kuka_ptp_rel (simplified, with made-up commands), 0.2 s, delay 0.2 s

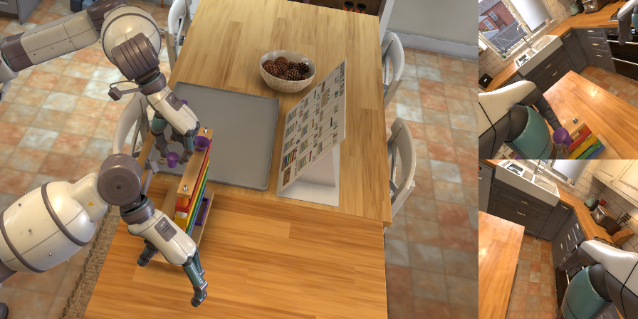R joints 143 66 -73 87 67 -98 43, 778 -553 287, 0 0 -100, 87 -50 0, 119, tips 21 -14 152, 30 130 154, 6 130 155. L joints 154 5 -80 77 84 -87 55, 745 -233 339, -1 1 -100, -95 31 1, 11, tips 22 -36 153, 24 -80 154, 9 -55 79. Torso joints 286. Base. Camera 816 -1384 1345, 6 75 -65, 99 3 12

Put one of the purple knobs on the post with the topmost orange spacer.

R: PTP_REL {A1 0.01, A2 -0.10, A3 -0.02, A4 -0.01, A5 -0.04, A6 -0.05, A7 0.06}
L: PTP_REL {A1 -0.30, A2 -0.12, A3 0.08, A4 -0.82, A5 -0.26, A6 0.37, A7 -1.16}
L: GRIP(0.0)
L: SET_thumb({thumb_x 1.1, thumb_y 0.5, thumb_z 0.7})
L: SET_middle({middle_x 0.0, middle_y -1.0, middle_z 0.1})
